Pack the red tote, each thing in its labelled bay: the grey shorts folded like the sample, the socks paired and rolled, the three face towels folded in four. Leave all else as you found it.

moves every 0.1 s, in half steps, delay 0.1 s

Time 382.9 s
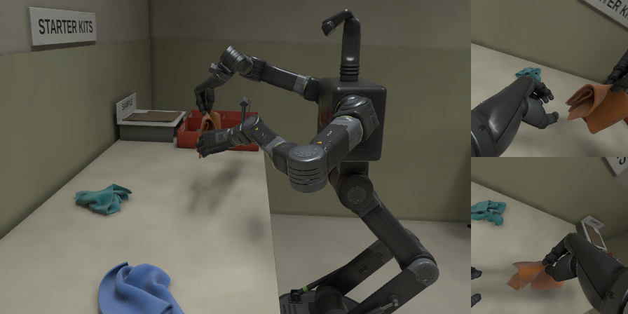C517 R473575633500600500413500549000t508536624i521546624m504552628r487547622l472549609e519540695 L480596600478552582597501525029t515475625i521432625m504431625r488431621l472429609e545580494

R502500501500516500500e503480490 L505502529508492501500
R502498501500512500500 L505500525506494502500
R502496501500508500500e504480493 L504498520504494501500
R504498501500506500500e504484495 L503498516
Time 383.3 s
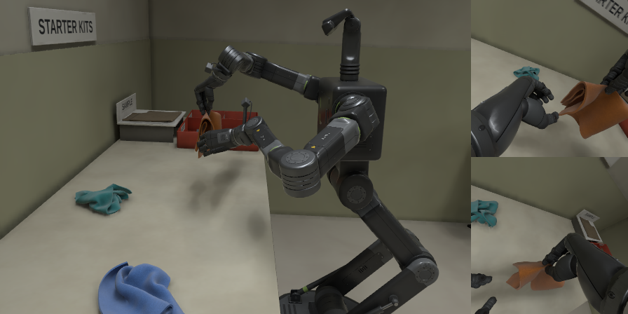C517 R473575632500600500418500557000t508536624i521546624m504552628r487547622l472549609e519536693 L480596605473548584595500530029t515475625i521432625m504431625r488431621l472429609e542585499

Re504484495 L503498509502498501500
hold
hold
hold
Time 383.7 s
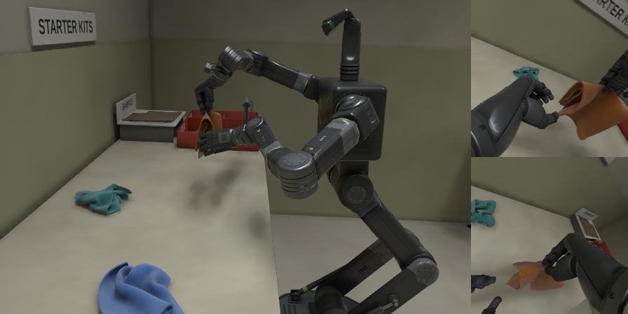C517 R473575632500600500419500559000t508536624i521546624m504552628r487547622l472549609e520534692 L481596607472547584595500532029t515475625i521432625m504431625r488431621l472429609e541587501

hold
hold
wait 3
L500500506
L500504513
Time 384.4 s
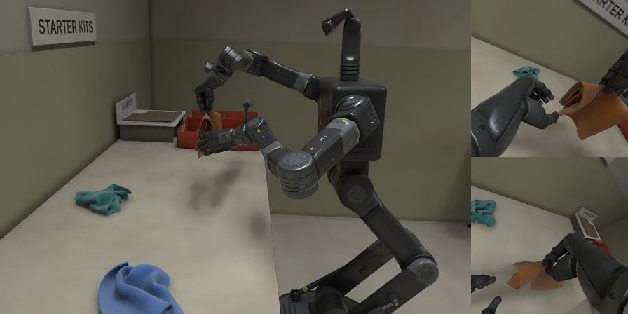C517 R473575632500600500419500559000t508536624i521546624m504552628r487547622l472549609e520534692 L481596607472547584595500532029t515475625i521432625m504431625r488431621l472429609e541587501

L498508520
L496510526
L495512528
L495514530e481512525
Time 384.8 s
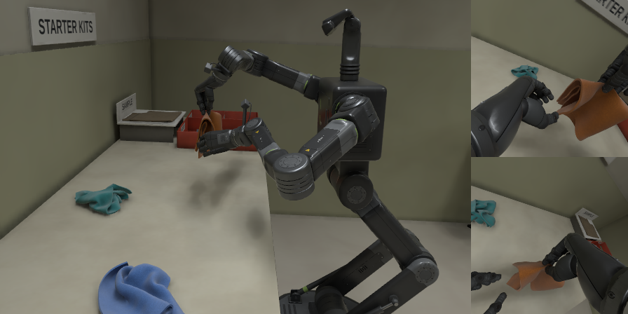C517 R473575632500600500419500559000t508536624i521546624m504552628r487547622l472549609e520534692 L480598610472547584595500532029t515475625i521432625m504431625r488431621l472429609e539589503

L495514530
L495514530
L495514528
L497512528
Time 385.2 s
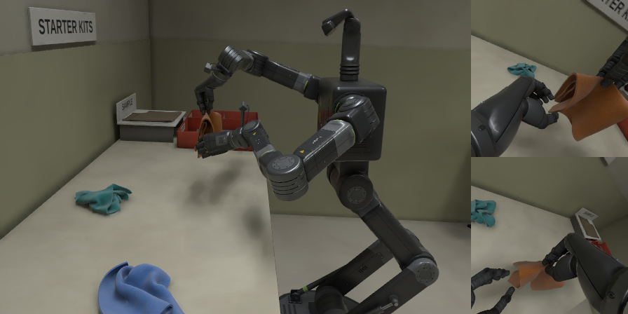C517 R473575632500600500419500559000t508536624i521546624m504552628r487547622l472549609e520534692 L478601616472547584595500532029t515475625i521432625m504431625r488431621l472429609e536591508

L497510522
L499506516
L499502508
hold
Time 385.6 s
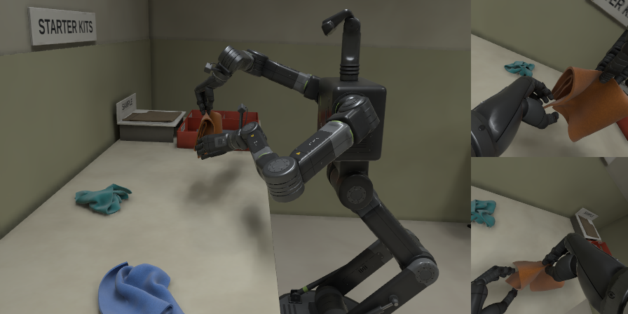C517 R473575633500600500419500559000t508536624i521546624m504552628r487547622l472549609e520534692 L477603619472547584595500532029t515475625i521432625m504431625r488431621l472429609e534594512

hold
hold
hold
hold
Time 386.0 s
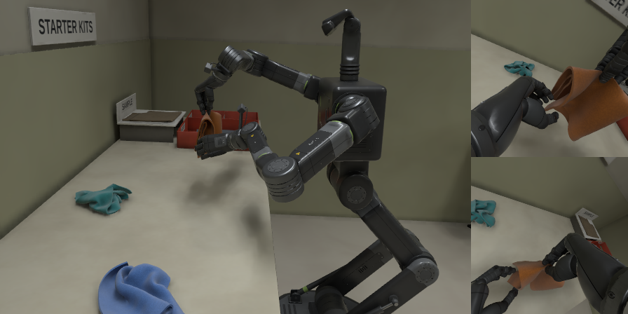C517 R473575632500600500419500559000t508536624i521546624m504552628r487547622l472549609e520534692 L477603619472547584595500532029t515475625i521432625m504431625r488431621l472429609e534594513

hold
hold
Lt500498500i500501500m500501500l500501500
Lt500494500i500505500m500505500r500504500l500505500
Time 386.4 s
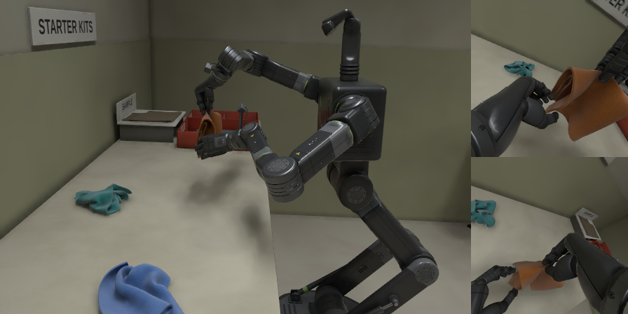C517 R473575633500600500419500559000t508536624i521546624m504552628r487547622l472549609e520534692 L477603619472547584595500532028t515475625i521432625m504431625r488431621l472429609e534594513

Li500505500m500505500
Lt500495500i500506500m500505500r500504500l500505500
Lt500495500i500506500m500505500r500504500l500505500
Lt500495500i500506500m500505500r500504500l500505500
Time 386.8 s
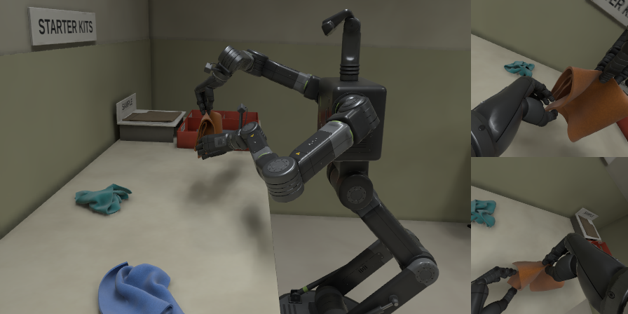C517 R473575633500600500419500559000t508536624i521546624m504552628r487547622l472549609e520534692 L477603619472547584595500532018t515469625i521437626m504436625r488435621l472434609e534594512

Lt500495500i500506500m500505500r500504500l500505500
L502498501t500495500i500506500m500505500r500504500l500505500
Lt500495500i500506500m500505500r500504500l500505500
Lt499495500i500507500m500506500r500505500l500505500
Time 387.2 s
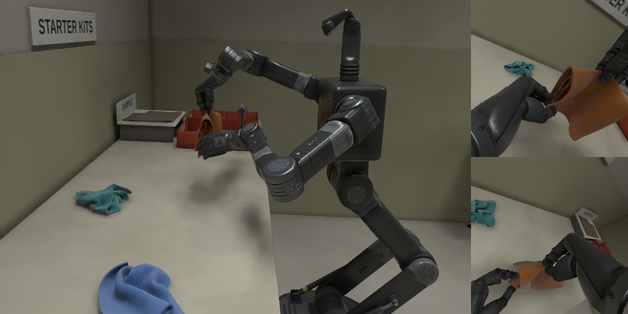C517 R473575633500600500419500559000t508536624i521546624m504552628r487547622l472549609e520534692 L477603619472547584595500532005t516463625i521445626m504443626r488440621l472441609e534594512

Lt499494500i500507499m500506500r500505500l500505500
Lt500491499i500507498m500506499r500505500l500505500
Lt500494498i500504498r500505500l500506500
Lt501485495i499509497m501505497r500507500
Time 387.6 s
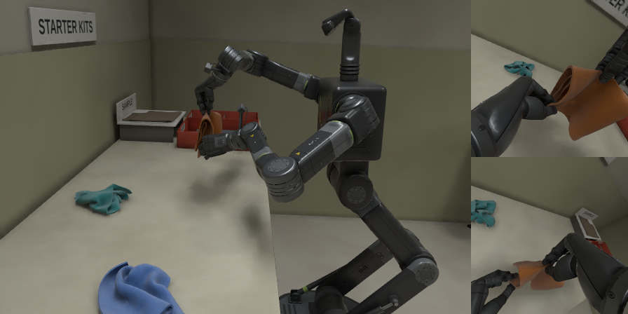C517 R473575633500600500419500559000t508536624i521546624m504552628r487547622l472549609e520534692 L477603619472547584595500532001t515463626i522448626m504447627r488447622l472448609e534594512

Lt501477491i498513495m501508496
Lt502471489i498515494m501509496
hold
Lt502472489
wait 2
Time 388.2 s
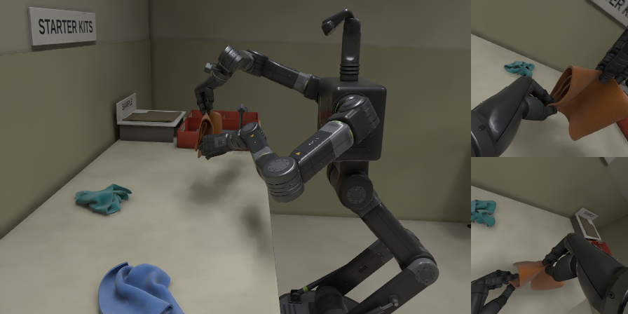C517 R473575633500600500419500559000t508536624i521546624m504552628r487547622l472549609e520534692 L477603619472547584595500532000t516463626i522450626m504447627r488453622l472451609e534594512

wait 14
R502498507497498501500t508512496i499496498m500494496r500503500l500503500 L501492496498502499500
R501498515497496503500t508501499i500509501m500506498r500510500l498511501e510492522 L501486492494502498500
R503498524495490503500t507489500i500520502m500513499r499519500l499521501e516488535 L498478487490504499500
R503496530494488504500t507485501i500523501m501516499r500520500e522484543 L499474483488506498500
R503498537492482504500t503486501i500516500m501513499l501510499 L497468478484508497500
